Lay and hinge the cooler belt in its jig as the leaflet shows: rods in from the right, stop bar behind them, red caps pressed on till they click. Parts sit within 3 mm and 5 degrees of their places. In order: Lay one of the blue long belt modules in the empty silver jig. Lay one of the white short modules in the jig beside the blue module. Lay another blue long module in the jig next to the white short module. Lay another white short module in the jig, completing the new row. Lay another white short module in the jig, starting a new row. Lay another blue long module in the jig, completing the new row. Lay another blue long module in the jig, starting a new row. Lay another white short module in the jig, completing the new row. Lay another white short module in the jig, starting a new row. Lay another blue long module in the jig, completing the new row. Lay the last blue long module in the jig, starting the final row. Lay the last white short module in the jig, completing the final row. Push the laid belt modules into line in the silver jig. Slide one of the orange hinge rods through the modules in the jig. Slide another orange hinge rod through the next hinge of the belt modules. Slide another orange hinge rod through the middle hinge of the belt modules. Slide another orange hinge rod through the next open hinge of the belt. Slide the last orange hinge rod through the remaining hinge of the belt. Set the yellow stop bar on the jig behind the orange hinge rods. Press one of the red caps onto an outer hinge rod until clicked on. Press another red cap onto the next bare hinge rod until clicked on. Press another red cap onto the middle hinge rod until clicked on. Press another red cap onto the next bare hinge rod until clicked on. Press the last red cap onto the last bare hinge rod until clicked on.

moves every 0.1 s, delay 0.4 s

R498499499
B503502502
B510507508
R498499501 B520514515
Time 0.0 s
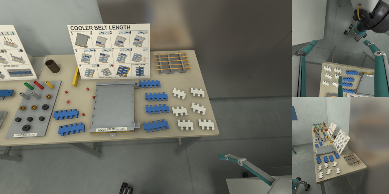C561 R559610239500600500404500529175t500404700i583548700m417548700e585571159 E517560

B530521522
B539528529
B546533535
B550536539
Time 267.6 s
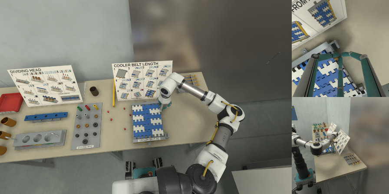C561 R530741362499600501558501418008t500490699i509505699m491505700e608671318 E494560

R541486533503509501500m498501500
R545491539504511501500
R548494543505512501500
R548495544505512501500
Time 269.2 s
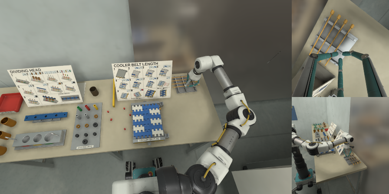C561 R584732410496599515517515403017t500485700i513507699m487507700e614665313 E494560

hold
hold
hold
R498504498
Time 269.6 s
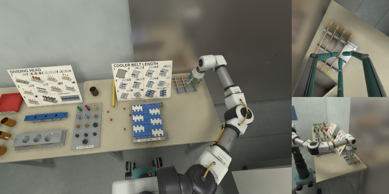C561 R588733413497599516514517402017t500485700i513507699m487507700e612666314 E494560

R498510498500501499500
R498518499
R498522500500501499500
R499521501
R499517501
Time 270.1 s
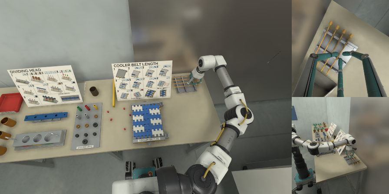C561 R588735413497599516514517402017t500485700i513507699m487507700e612666314 E494560

hold
hold
hold
R499499498
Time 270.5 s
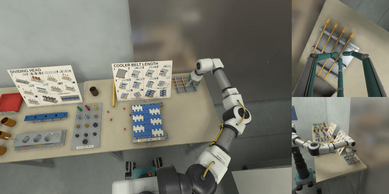C561 R588742414498599516513516402017t500485700i513507699m487507700e611669315 E494560

Rt500506500i496498500m505497500
hold
Rt500506500i496498500m505497500
Rt500501500i496497500m505497500
Ri496497500m505496499
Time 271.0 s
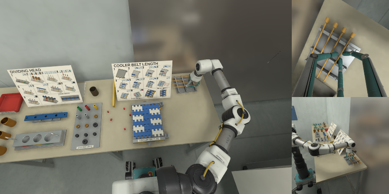C561 R588743414498599516513516402015t500486700i512507699m488507700e611669315 E494560

Rt500500499i495497500m506496499
Ri495497499m502498499
Rt500505498i496497498m504497498
Rt500509497i493495496m508495496
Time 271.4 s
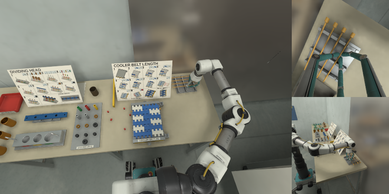C561 R588743414498599516513516402006t500489700i508505700m493505700e611670315 E494560

hold
Rt500508498
hold
hold
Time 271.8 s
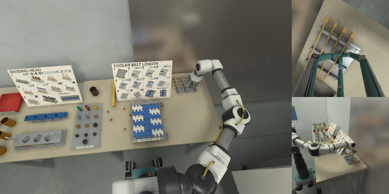C561 R588743414498599516513516402003t500489700i505504700m495504700e611670315 E494560

R499494499
R499490498
R499485492
R500483484
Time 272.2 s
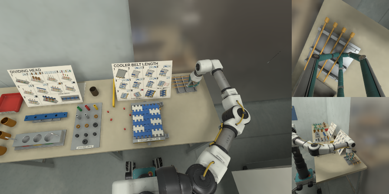C561 R588743414498599516513516402003t500490700i505504699m495504699e611670315 E494560

R502484469
R504487456
R505492444e536493459
R504495438
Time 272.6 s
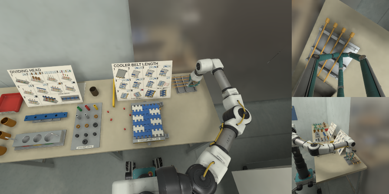C561 R588740412498599516513517402003t500490700i505504699m495504699e613668313 E494560

R502498435498500500500
R497499435
R488499439496501500500
R477498444494501500500
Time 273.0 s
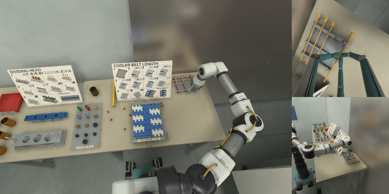C561 R590737396499598517513517402003t500490700i505504699m495504699e624666301 E494560

R466498449492502500500
R458499453491502500500
R456500456490502500500
R456502460491501499500
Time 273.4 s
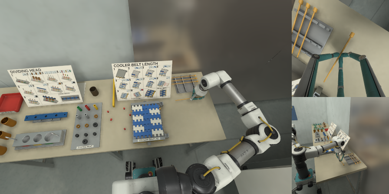C560 R587737376499599514512514402003t500490700i505504699m495504699e632664289 E494560

R460505468492501499500
R465508477
R475509486497501500500
R483507492
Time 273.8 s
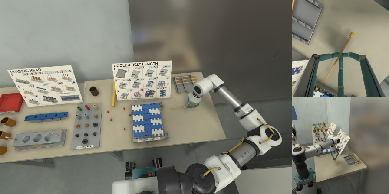C560 R574737361500600505510505401003t500490700i505504699m495504699e631665290 E494560

R491504496
hold
R497500499
hold
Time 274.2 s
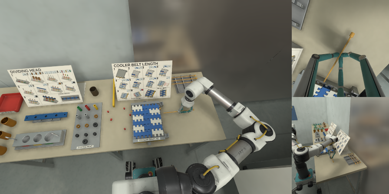C561 R564740355500600500509500400003t500490700i505504699m495504699e629667294 E494560

hold
hold
R497499499
R495498500
R493498500
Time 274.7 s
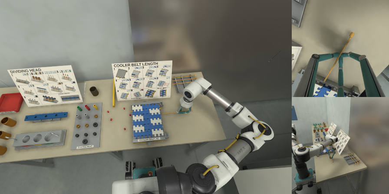C561 R563741355500600500509500400003t500490700i505504699m495504699e629668294 E494560

R491498500e497498505
R490498499
R490499499
R491499499
R493499499
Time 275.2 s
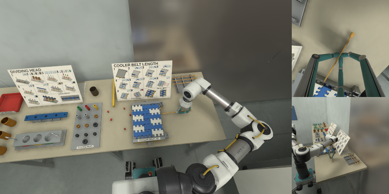C561 R562741355500600500509500400003t500490700i505504699m495504699e628668296 E494560

hold
R497498498i494496497m506494497
hold
hold
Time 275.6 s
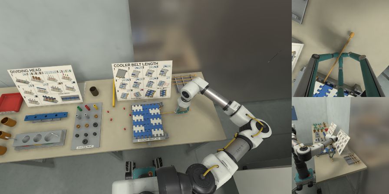C561 R559741355500600500509500400003t500490700i505504699m495504699e627667297 E494560

hold
R496499499
R493499498
R487499497500501500500
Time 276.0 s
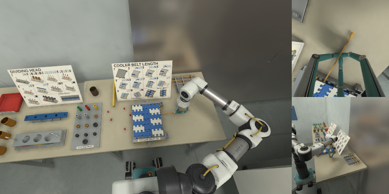C561 R558741355500600500509500400003t500490700i505504699m495504699e626667298 E494560

R481500496
R475499496500501501500
R470499495
R467499495
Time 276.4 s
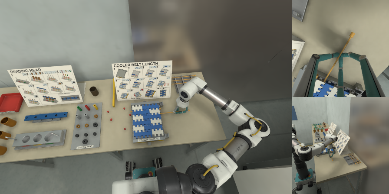C561 R557741354500600500509500400003t500490700i505504699m495504699e626668299 E494560

R464499495
R463499496
R464499496
R470499496
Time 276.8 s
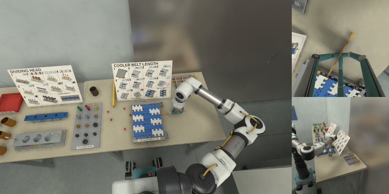C561 R548741353499600500508500400003t500490700i505504699m495504699e622669304 E494560

R477498496
R487498497
hold
hold
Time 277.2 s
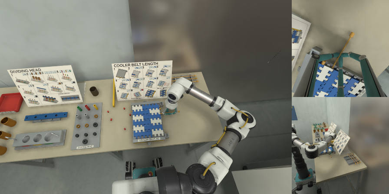C561 R537741352499600500508500400003t500490700i505504699m495504699e615672311 E494560

hold
R498499499t500506498i496497499m505496498
Rt500502499i499499499m502499499
Rt500499500i501500500m499500500
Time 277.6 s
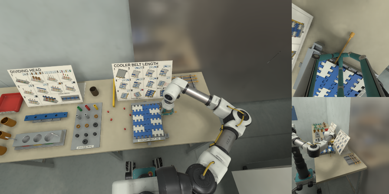C561 R534741352499600500508500400003t500490700i505504699m495504699e614672312 E494560

Rt500498500i501500500m499500500
Rt500498500i501501500m498501500
Rt500498500i502501500m498501500
Rt500497500i504502500m496502500
Rt500498500m496502500
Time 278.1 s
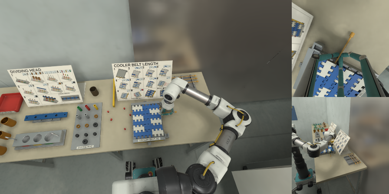C561 R534741352499600500508500400005t500489700i506505699m495505700e614672313 E494560

Ri503501500m496501500
Rt500501500
R500498499
R501494499i501500500
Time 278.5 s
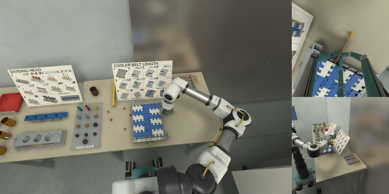C561 R534741352499600500508500400012t500486700i509506699m492507700e613672313 E494560

R502490499t500503500i498498500m502498500
R507486500500497500500t500504499i496497499m504497499
R513485500500493499500t500508497i491494497m510494496
R522488502500486499500t500502500i499500500m502499500
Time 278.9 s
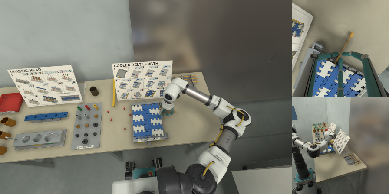C561 R534741352499600500508500400015t500486700i511507699m489507700e614672312 E494560

R529492503500481500500t500499501m498501501
R533495503500477500500
R534497503500476500500e521491477
R534498503500476500500e520491477
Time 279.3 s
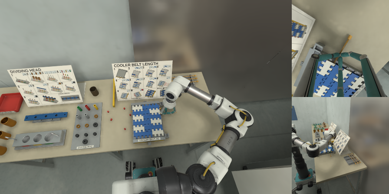C561 R538737352499600500515500401001t500492698i506503698m495503698e616670311 E494560

R534499504501477499500
R534504503500481499500
R532510502500485499500
R523514501500491500500
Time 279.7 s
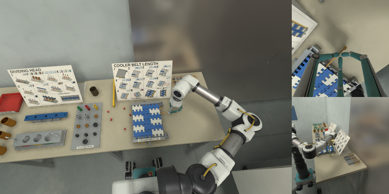C561 R549736354499600500540500409007t500490700i508505699m491505699e622667304 E494560

R511515500
R496510499
R484505498
R472500497
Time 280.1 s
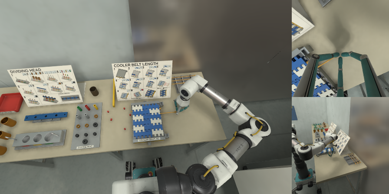C561 R560738355500600500557500418007t500490700i508505699m491505699e627666297 E494560

R464499495
R458498495
R456498495
R456498495
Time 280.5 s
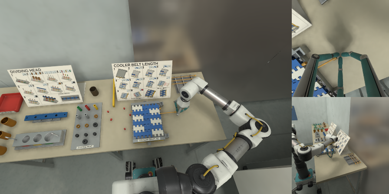C561 R557741355500600500558500419007t500490700i508505699m491505699e625668299 E494560

R457499495
R462499495e479502521
R469499496
R478498496
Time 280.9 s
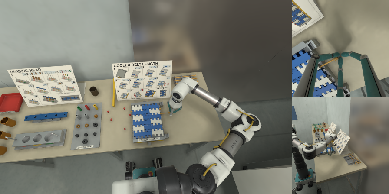C561 R543741353500600500558500419007t500490700i508505699m491505699e619670307 E494560

R485499497
hold
hold
R498498499
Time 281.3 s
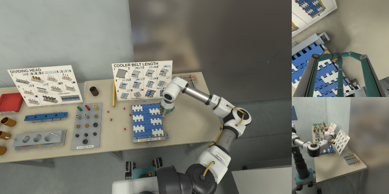C561 R532741352500600500558500419007t500490700i508505699m491505699e612671314 E494560

hold
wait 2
R501497499
R504494500t500499500
R510487502500501500500
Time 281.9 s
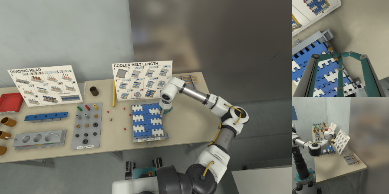C561 R530741352500600500558500419007t500490700i508505699m492505699e611671315 E494560

R516482507501502500500t500497500i503501500m497501500
R524481517502504500500t500496500i505502500m496502500
R530483527503506500500
R535487538505508501500
R538491545506510501500
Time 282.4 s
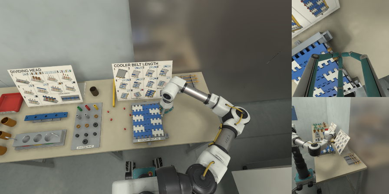C561 R533738353499600500557500418009t500489700i509506699m491505699e613670314 E494560

R540494549506511501500
R541496551506511501500
R541496551506511501500
R541496551507511501500
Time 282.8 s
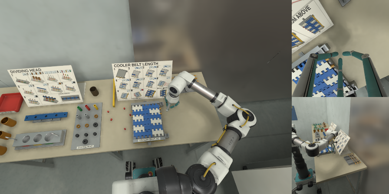C561 R544734365499600505550505414017t500485700i513507699m487507699e617667310 E494560

R541496551507511502500
R541496551507511502500
R541496551507511502500
R541496550507511502500
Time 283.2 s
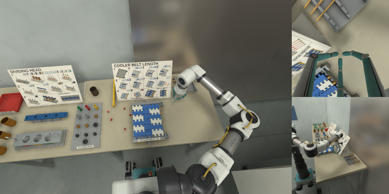C561 R558733382498599511539511408017t500485700i513507699m487507699e618667308 E494560

R541496550507511502500
R540497549507511502500
R536499544506510502500
R529502537505508502500
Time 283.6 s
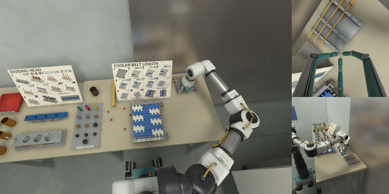C561 R572732400497598518527518405017t500485700i513507699m487507699e617666309 E494560

R520504525504506501500
R512504515
R505503506502502500500
hold
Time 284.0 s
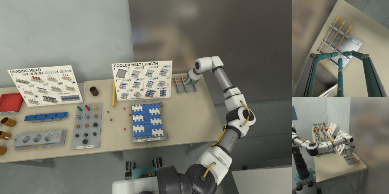C561 R584732416496597524515524404017t500485700i513507699m487507699e613667313 E494560

hold
hold
R499504499
R499510499
